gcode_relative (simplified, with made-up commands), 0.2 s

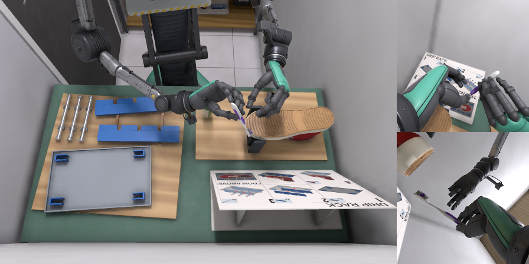R 510 113 283, 80 44 40, -55 80 23, 5, tips 15 32 125, 21 52 126, 4 53 125, -12 52 121, -28 49 109. L 499 168 262, 53 -72 -44, -84 -40 -37, 24, tips 15 -27 125, 24 -67 126, 6 -66 126, -10 -40 66, -22 -39 60. Base. Camera 782 -60 911, -35 9 -93, 19 98 3

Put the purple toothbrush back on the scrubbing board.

T1 G91 G1 X0.2 Y0.2 Z-0.5 A0.0 B0.0 C0.0 S0.0
T2 G91 G1 X5.2 Y-10.7 Z-2.7 A-4.5 B-1.8 C0.3 S17.1
T2 M100 (thumb) 0.1 -3.2 -0.6
T2 M100 (index) 0.0 3.0 -0.5
T2 M100 (middle) 0.0 2.8 -0.1
T2 M100 (ring) 0.9 -0.9 -0.1
